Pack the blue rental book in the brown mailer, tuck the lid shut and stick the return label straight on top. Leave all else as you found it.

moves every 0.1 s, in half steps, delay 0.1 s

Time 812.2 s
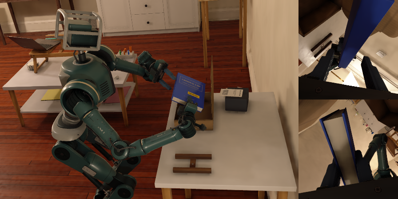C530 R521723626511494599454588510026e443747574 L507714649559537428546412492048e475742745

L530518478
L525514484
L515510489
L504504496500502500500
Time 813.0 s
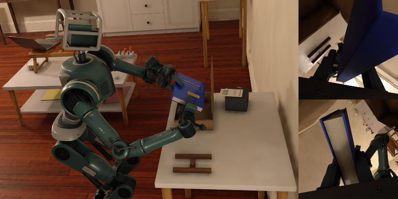C530 R521723626511494599454588510026e443747574 L514718645558537427546412492041e474744743

hold
R500494500
L498500500
R500494500508502501500
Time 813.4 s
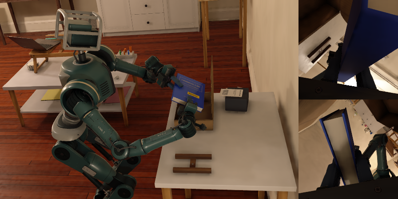C530 R521723626510495599454589509026e443747574 L514718645558537427546412491026e474743743

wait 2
R500496500504502500524
R500496498
hold
R500504498
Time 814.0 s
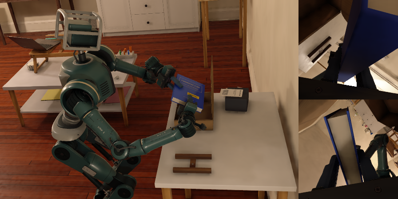C530 R521722626511495599455589510045e443747574 L514719645557538427547412492026e474744743

R498504498
R496502494
R496502474
R496504452498502502506 L502496502
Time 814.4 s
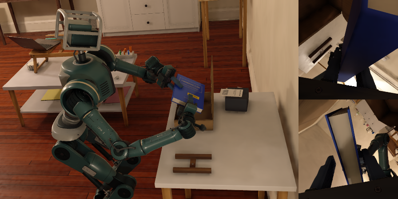C530 R520723624511494599454588511050e442747573 L514719645558538428547412491026e474744743

R500502430496506504500 L509508515498498500500
R504502420494512506506 L518522531500498502500
R514500427489522507500 L525534542500500504500e484510547
R523498440487528511503 L528538546500498504500
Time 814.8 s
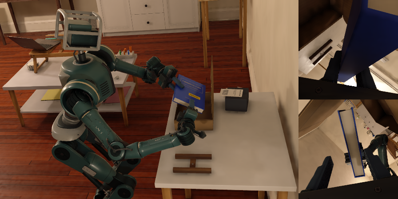C530 R521723609518498598452587511059e438742567 L516723649557540428549413491026e472745749

R524498454487526511500 L525534542502498504500
R519496463489522509500 L518524529
R510496479494512506500 L509510515500500500500
L502500506
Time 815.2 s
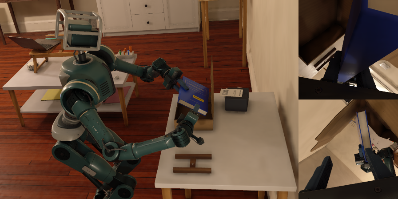C530 R526723599535508593448584512062e435739562 L521730657556543429553416491026e469747755

hold
R500500500
hold
hold
hold
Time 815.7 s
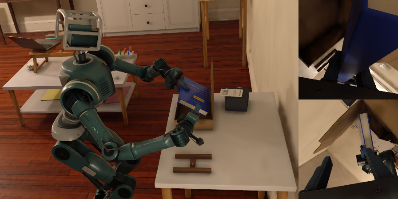C530 R526723599536509593448584512062e435739562 L521730657555543429553416491026e469747755

L498494500
L498492500
hold
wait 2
L504512500
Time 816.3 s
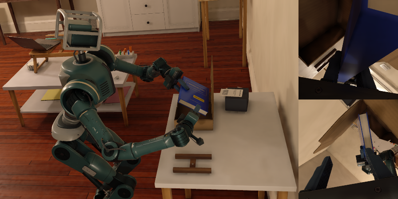C530 R526723599536509593448584512062e435739562 L521729657555543429553416491026e470747755

L508528501498500498500
L512542501498500500500
L512544501498500500500
L510540501498500500500e487512509
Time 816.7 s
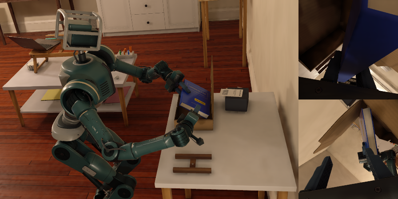C530 R526723599536509593448584512062e435739562 L523737657555543428554416491026e466751756

L508532501500500502500
L506526500500500502500
L504520498500500502520
L502510500
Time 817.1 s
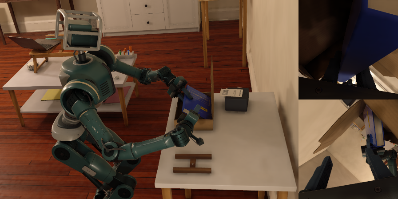C530 R526723599536509593448584512062e435739562 L525745657553545428557418491026e465752756

hold
hold
L500502500502500502500
L498504496507494509500
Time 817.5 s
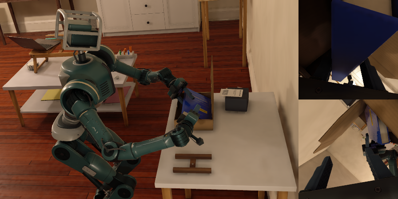C530 R526723599536509593448584512062e435739562 L525745657553544428557418492046e465752756

L497506492513490517509
L493510489516488523500
L495512492518486526520
L498512496518488526500
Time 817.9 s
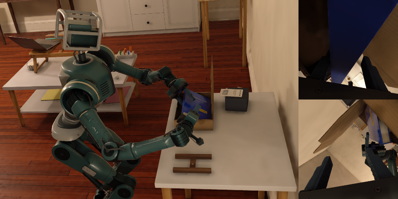C530 R526723599536509593448584512062e435739562 L524747655552558437568428489060e469749749

L502512500516490525515
L506512502516490525500
L510514505516492525516
L510518505518492526500
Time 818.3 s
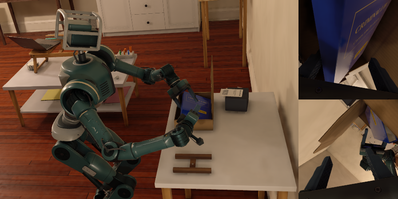C530 R526723599536509593448584512062e435739562 L525750655543574449582444487085e474744742

L510522503520492526513
L510524503520492526500
L506530502522494526509
L504530502520494524500
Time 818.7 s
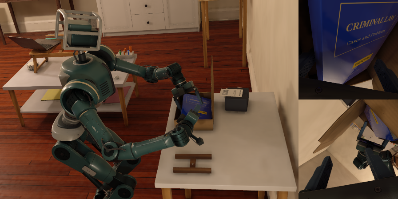C530 R526723599536509593448584512062e435739562 L528755657530588464592463485107e478738734

L502528502517496519500
L502516502509498511500
hold
hold
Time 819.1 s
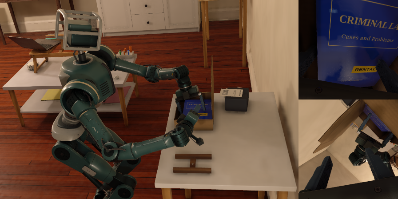C530 R526723599536509593448584512062e435739562 L528760657519595474596477484110e479735729

hold
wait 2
L500502500
L502504500
L502504500
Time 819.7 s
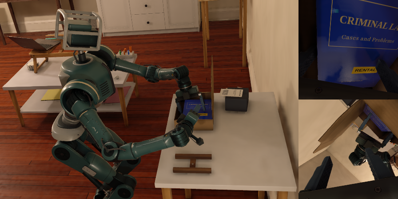C530 R526723599536509593448584512062e435739562 L528760657519594473596476484110e479735729

hold
hold
L498482506
L493460511
L489442515
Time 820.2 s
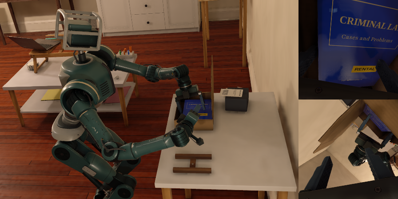C530 R526723599536509593448584512062e436739562 L527756658519594473596476484110e480734730

L490432519498500498492
L502422522494502496500
L514416525491504493485
L522410528489504491500
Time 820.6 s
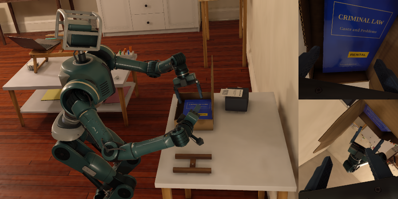C530 R526723599536509593448584512062e436739562 L528739663522593469595472484093e482727734

L528406528487506489488
L530404528485506487500
L530404530483506487488
L530404530483506489500
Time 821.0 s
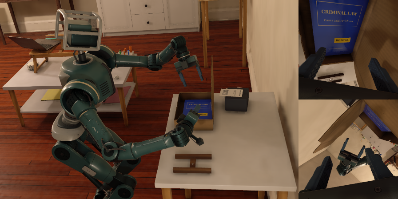C530 R526723599536509593448584512062e436739562 L534718669529586458591462484072e484719739

L532404529485506489487
L530404528485506487500
L532408527485506487487
L549426520483506487500
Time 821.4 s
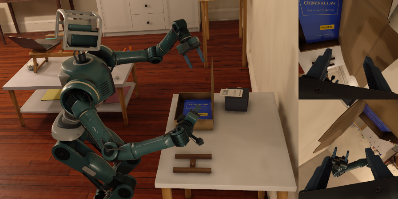C530 R526723599536509593448584512062e435739562 L541697676534577447586451485050e485708741

L561450509483506487494
L558474501487504489500
L544488495491502491500
L524496496
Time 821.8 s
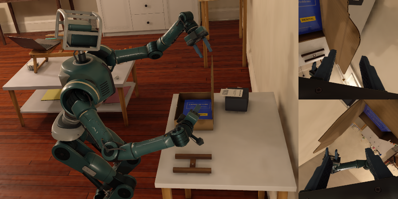C530 R526723599536509593448584512062e435739562 L552689677538568438581443487044e485703739

hold
hold
hold
L511516485
L520532470
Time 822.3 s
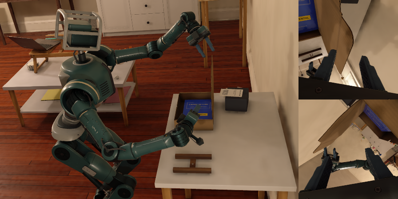C530 R526723599536509593448584512062e435739562 L554689676538568437581443487044e485703738

L523540460500502500500
L521538460500502498486
L508530475499500492500
L493520491497500484484
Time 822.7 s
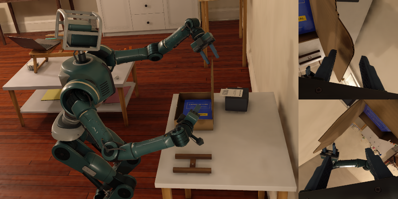C530 R526723599536509593448584512062e435739562 L558698668538568437580442486035e485706734

L486512501494500471500e493570534
L486510503493500463500
L488514503493500457500
L490516503494498453494
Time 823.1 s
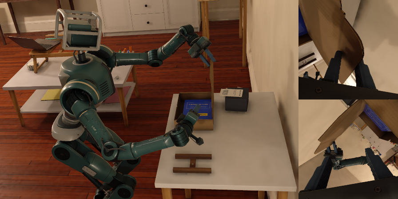C530 R526723599536509593448584512062e435739562 L555699668553553434564424490025e483721742

L494518504492498451500
R502502500 L498520504492500449494
L498522504494500451500
L498520504494500451500
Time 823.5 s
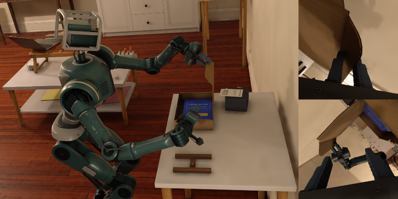C530 R526723599536509593448584512062e435739562 L553700668569525432530405496017e477737749

L500520504494498451500
L500520504492498451496
L502520504492500449500
L502514504492500449500
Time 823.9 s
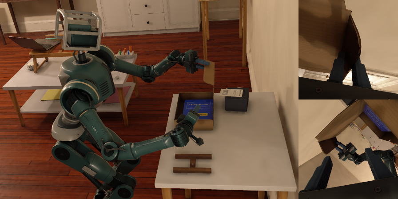C530 R526723599536509593448584512062e435739562 L551703668572493431492400502014e469749752

L500514504493498457500
L500512504495498467500
L502508504497498482500
hold
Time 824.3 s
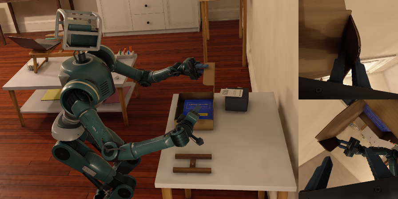C530 R526723599536509593448584512062e435739562 L551705668567470432464407506014e465753753

hold
L506498502505500518503
L508492503507500539508
L506488502508500553500
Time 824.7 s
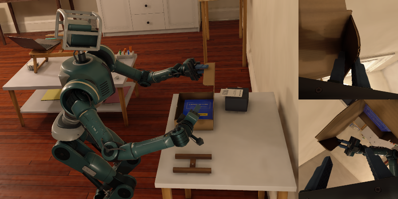C530 R526723599536509593448584512062e435739562 L551704668569477432472404504021e467752751

R502500500498504500503 L506488500509500561509
R516498501494514506500 L508484501511500561500
R530494500487526511503 L506480502511500561509
R542494501481536515500 L493474513510500555500
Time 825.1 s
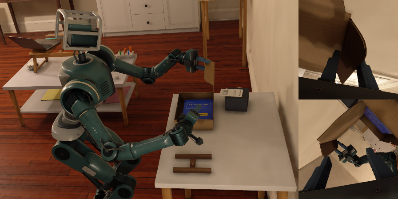C530 R528722599542513590446583513068e434738561 L553701669572514431517401497035e476740746

R546492500478540518504 L483470533508498547509
R546492500478542518500e501470486 L495476568507490537500
R544492499479542516504 L512486597506482527511
R544492497479542516500 L533494615506476521500
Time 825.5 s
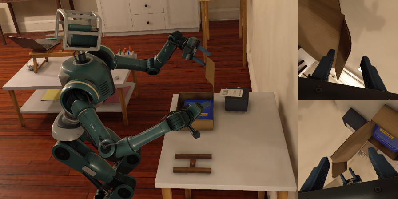C530 R538721599564533569440578517076e434731557 L551695680566540437548412495053e480729750

R542490495480542519504 L549502618508472521515
R542492495480544519500 L558524605508468523500
R542492495478544518503 L564546583508466523514
R541492495478542518500 L562568549508468521500
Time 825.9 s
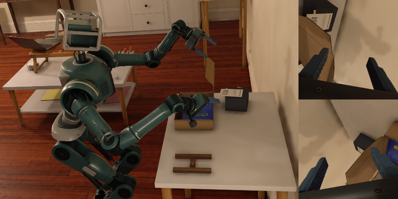C530 R548719598576552539437573525083e442721559 L562698704571554455562422503077e480722756

R539490493479542516503 L557578517507472517505
R533492493483536515500 L544566499505478512500
R524492496487528511500 L528546496505486508500
R512496497492516505500 L512522497
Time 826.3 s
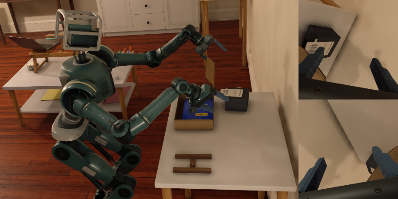C530 R556717597576564509437570533086e452714567 L573713708570565471570430512086e481722751

R504498498 L502508498500498500500
hold
hold
R507502519 L503502482
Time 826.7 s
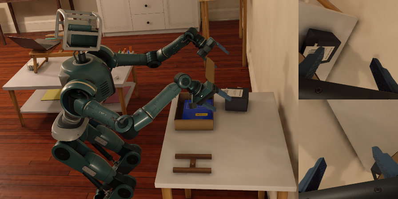C530 R557716596575565504437570534086e453713568 L574715708570565472570430513086e481722750

R513504535 L505506464
R511504539 L501506460
R501502532 L492504469
R492502529 L484502475
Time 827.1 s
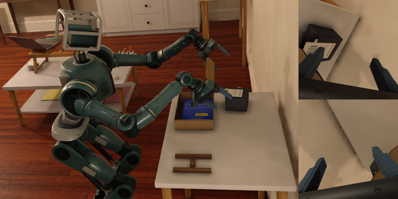C530 R559717603575566504437570534086e456713572 L575716701570565472570430513086e482722746

R486502527 L479504480
R483504535 L472504474
R479506542504498500500 L466506467
R472508554 L459506459
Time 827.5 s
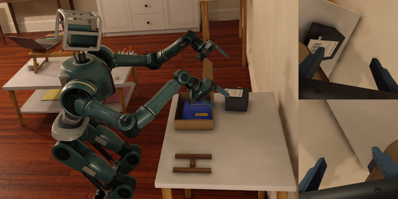C530 R555717605575566501438571533085e455714570 L570716700571565475569429511085e481724748

R469508564508496501500 L454508452494504504500
R478516546506490502500 L465516465496510504500
R487514541506474500497 L475514464496524504497
R495512540506456502500 L483512465496542504500
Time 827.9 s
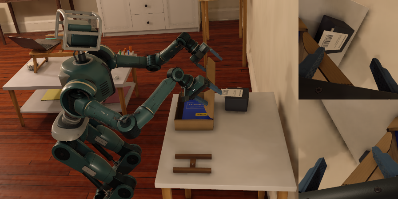C530 R549718615574566508435570530086e455716570 L562717693568566468571430507086e480728748

R499512538506444504494 L487512463496558504494
R495510534504438504500 L484512469498564506500
R490508529504436504491 L480508474500564506491
R482506525502436504500 L474506480500564506500
